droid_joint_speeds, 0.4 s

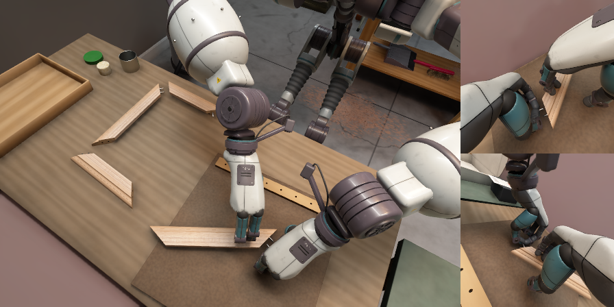R joints 148 20 -121 90 76 -35 53, 873 87 45, 11 5 -99, 85 51 12, 55, tips 22 21 153, 30 99 155, 6 94 154. L joints 138 42 -111 84 96 -47 35, 898 175 14, -16 -19 -97, -97 20 12, 0, tips 24 -49 133, 29 -66 136, 9 -56 78. Torso joints 293. Base. Camera 1097 162 640, -49 -27 -83, -53 85 3

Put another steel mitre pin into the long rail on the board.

[0.00, 0.00, 0.00, 0.00, 0.00, 0.00, 0.00, 0.67, 0.000, 0.000, 0.000, 0.000, -0.015, -0.002, 0.000, 0.000, 0.000, 0.01, 0.00, 0.00, 0.01, -0.01, 0.00, 0.01, 1.00, 0.000, 0.000, 0.000, 0.000, 0.000, 0.000, 0.000, 0.000, 0.000, 0.000, 0.000, 0.000, 0.000]
